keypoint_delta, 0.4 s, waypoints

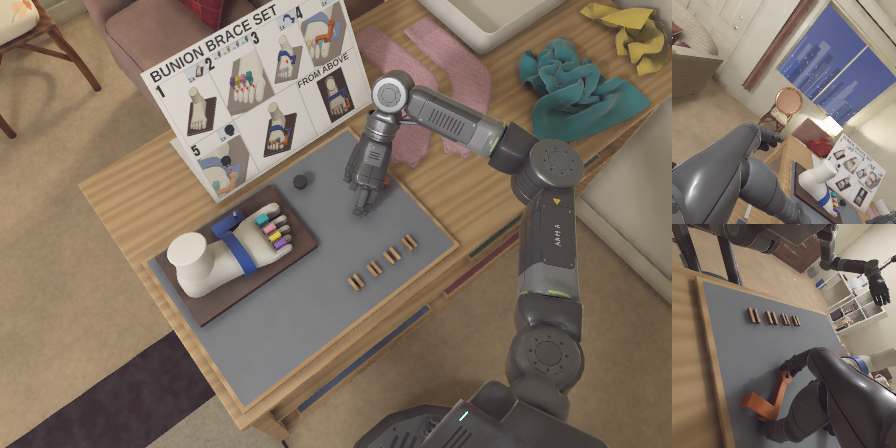R 63 993 525, -17 98 4, -23 0 -97, 73, tips 16 5 125, 24 94 128, 6 92 125, -9 40 59, -21 40 53. L -304 781 -34, 38 21 90, 92 -2 -38, 96, tips 15 12 123, 21 -106 124, 4 -106 125, -13 -107 122, -28 -104 102. Base. Camera 1019, 0 91 41, 100 0 0

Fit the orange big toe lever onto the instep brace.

R489470498500500485502500516t500519499i500497501m500484498r499502498l500501499 L500500500500500500500500500 B500500500
